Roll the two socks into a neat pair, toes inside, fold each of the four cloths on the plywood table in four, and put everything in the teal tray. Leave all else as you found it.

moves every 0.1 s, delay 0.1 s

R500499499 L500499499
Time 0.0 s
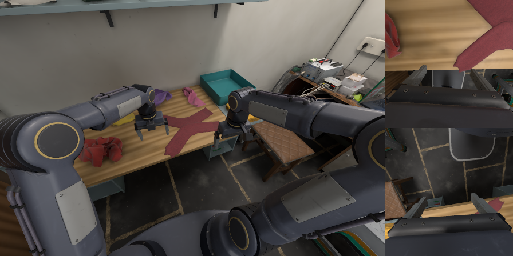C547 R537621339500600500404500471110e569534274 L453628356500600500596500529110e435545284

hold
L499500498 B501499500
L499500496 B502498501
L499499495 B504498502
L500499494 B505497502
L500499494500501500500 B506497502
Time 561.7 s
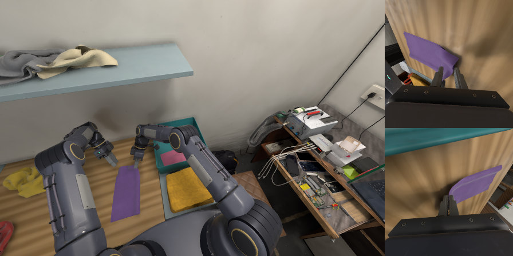C547 R416685344469582452527460413002e491601331 L393680346543583465474549583027e400596304

L518510505495497493500
L513509503495497493500
L510510501495497493500
L507509499497498496500
L504509497
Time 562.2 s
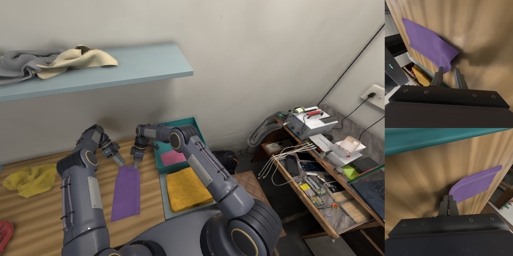C547 R416685344469582452527460413002e492601330 L399685348554574460476558578027e401609306

L503508494
L503509492
L503508490
L503507490
L502504493
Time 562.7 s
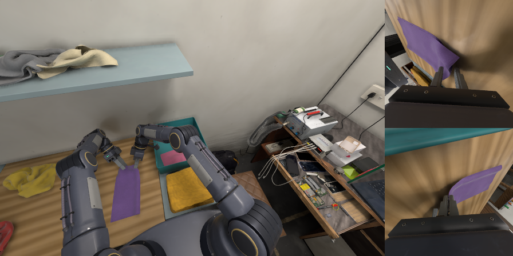C547 R416685344469582452527460413002e492601331 L400690344554574460476559577027e399609306

L502501497
hold
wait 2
L501498499500500500497
L501497499
hold
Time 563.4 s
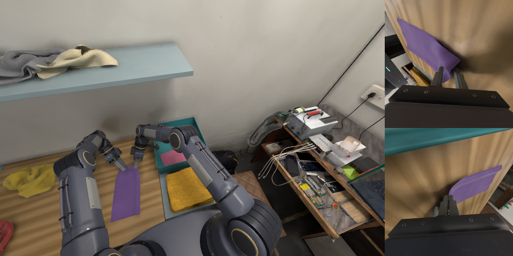C547 R416685344469582452527460413002e491601331 L400690344554574460476559577027e399609305

hold
L502499499500500500497
hold
L501499499500500500497
hold
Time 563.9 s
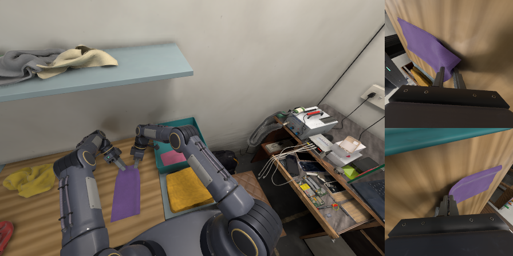C547 R416685344469582452527460413002e491601331 L400690344554574460476559577018e399609305

L501499499500500501497
hold
L502498499500500500497
hold
L501499499500500500497
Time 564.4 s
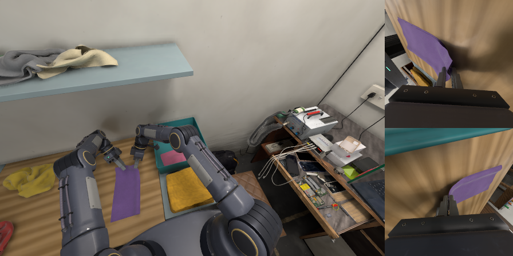C547 R416685344469582452527460413002e491601331 L400690344554574460476559577012e399608305

hold
L501499499500500500497
hold
hold
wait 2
L501499499500500500496
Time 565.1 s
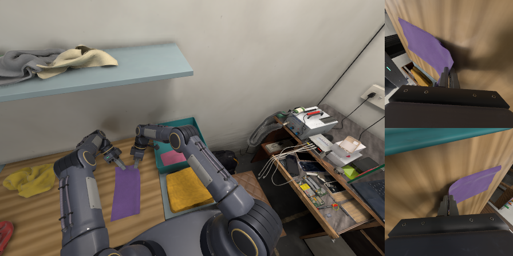C547 R416685344469582452527460413002e491601331 L400690344554574460476559577003e399609305

hold
hold
L501497497503500502509
L501495494505501503500
L501493493506501503500
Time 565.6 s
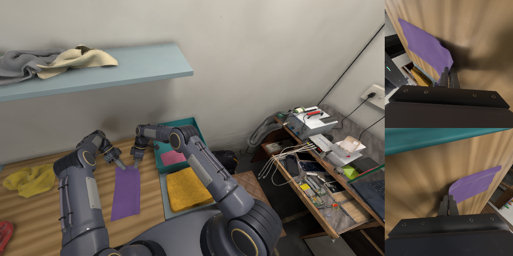C547 R416686344469582452527460413002e492601330 L400690343554575461476558578003e399607305

L502494493505500503500
L502494493505500503509
L501494493505501503500e494481491
L501494493505501503500e495482491
L501494493505501502500e498483492
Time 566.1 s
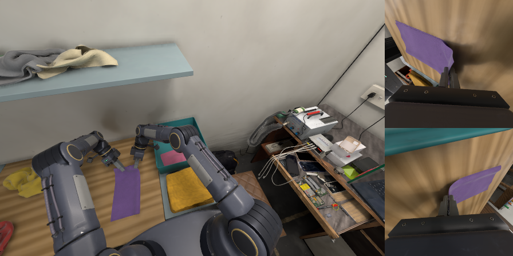C547 R416685344469582452527460413002e491601331 L400687340549582469474548584003e397591300

L502496496503500501500
hold
L501499499
hold
hold
L499499499500501501500
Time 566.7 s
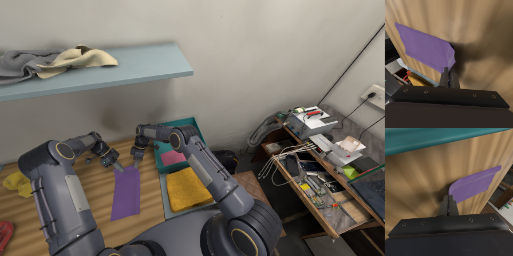C547 R416685344469582452527460413002e492601331 L400686339547583472473544586003e397587299

L497500498500501502500
L496500498500501502500
L496499497500501502500
L496499497499501503500
L496499498499501503500
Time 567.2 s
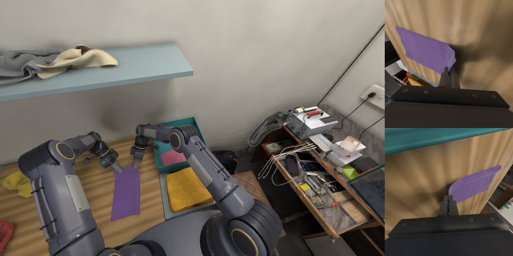C547 R416685344469582452527460413002e492601331 L398686338545584471474544586003e397587299

L496500498499501503500
L496500497
L496499497500501502500
L495499497499502503500
L495499497
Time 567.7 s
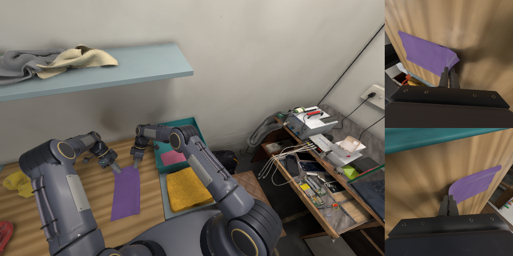C547 R416685344469582452527460413002e492601331 L396686337541586469473544586003e397587299

L496500498499501502500
L496499498
L499499499
hold
hold
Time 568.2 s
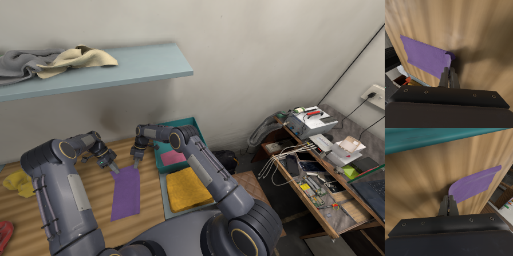C547 R416685344469582452527460413002e491601331 L394686337539586467474544586003e398587300

R504488492501501502500 L503486492503500502490
R505478484503502504500 L506473485506501503500
R507472480504502506500 L507467482507501504500
R506474479503501506500 L507469482506501503500
R506475481502501505500 L507471483505500502500
